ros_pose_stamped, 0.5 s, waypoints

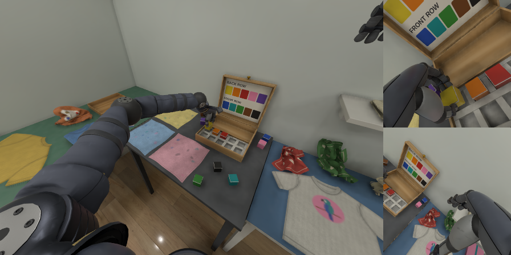R 490 -140 1350, 0 0 -100, 100 0 0, 96, tips 15 -12 123, 21 106 124, 4 106 125, -13 107 122, -28 104 102. L 729 198 891, 0 0 -100, -98 19 0, 31, tips 15 -23 124, 24 -70 125, 6 -70 125, -10 -42 56, -22 -42 51. Base. Head 25 40. Camera 127 36 1373, 69 32 -64, 42 -91 0
right_pose: {position: {x: 0.4895, y: -0.1398, z: 1.3500}, orientation: {x: -0.707, y: -0.707, z: 0.000, w: 0.000}}
right_gripper: {position: 0.0960}
right_thumb: {thumb_x: 0.0149, thumb_y: -0.0120, thumb_z: 0.1231}
right_index: {index_x: 0.0211, index_y: 0.1056, index_z: 0.1242}
right_middle: {middle_x: 0.0039, middle_y: 0.1063, middle_z: 0.1253}
right_ring: {ring_x: -0.0126, ring_y: 0.1067, ring_z: 0.1216}
right_little: {little_x: -0.0282, little_y: 0.1044, little_z: 0.1022}
left_pose: {position: {x: 0.7291, y: 0.1984, z: 0.8910}, orientation: {x: 0.636, y: -0.772, z: 0.000, w: 0.001}}
left_gripper: {position: 0.0314}
left_thumb: {thumb_x: 0.0151, thumb_y: -0.0234, thumb_z: 0.1240}
left_index: {index_x: 0.0238, index_y: -0.0698, index_z: 0.1251}
left_middle: {middle_x: 0.0063, middle_y: -0.0698, middle_z: 0.1250}
left_ring: {ring_x: -0.0098, ring_y: -0.0421, ring_z: 0.0563}
left_little: {little_x: -0.0217, little_y: -0.0416, little_z: 0.0511}
base: {forward: 0.0000, left: 0.0000, turn_left: 0.000}
head: {pan: 0.437, tilt: 0.698}

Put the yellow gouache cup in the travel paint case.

right_pose: {position: {x: 0.4893, y: -0.1401, z: 1.3500}, orientation: {x: -0.707, y: -0.707, z: 0.000, w: 0.000}}
left_pose: {position: {x: 0.7285, y: 0.1981, z: 0.8862}, orientation: {x: 0.639, y: -0.769, z: 0.000, w: 0.001}}
left_gripper: {position: 0.0164}
left_thumb: {thumb_x: 0.0158, thumb_y: -0.0364, thumb_z: 0.1209}
left_index: {index_x: 0.0225, index_y: -0.0636, index_z: 0.1242}
left_middle: {middle_x: 0.0060, middle_y: -0.0636, middle_z: 0.1236}
left_ring: {ring_x: -0.0102, ring_y: -0.0415, ring_z: 0.0566}
left_little: {little_x: -0.0211, little_y: -0.0412, little_z: 0.0513}
